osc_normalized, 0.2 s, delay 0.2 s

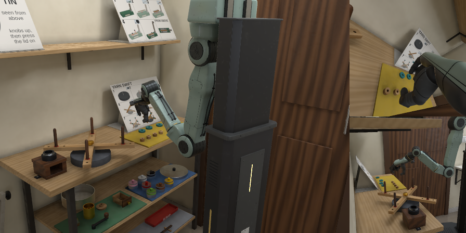R 581 -24 961, 16 -22 -96, 96 -19 20, 30, tips 21 21 136, 22 90 132, 8 52 90, -14 49 79. Base. Camera -822 855 1504, 75 -59 -30, -61 -79 2

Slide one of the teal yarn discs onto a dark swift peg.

[0.142, -0.247, -0.075, 0.155, -0.027, -0.139, 0.58, 0.004, 0.015, -0.004, 0.003, -0.013, -0.004, 0.000, 0.000, -0.009, 0.000, -0.001, -0.006, 0.000, 0.000, 0.000]
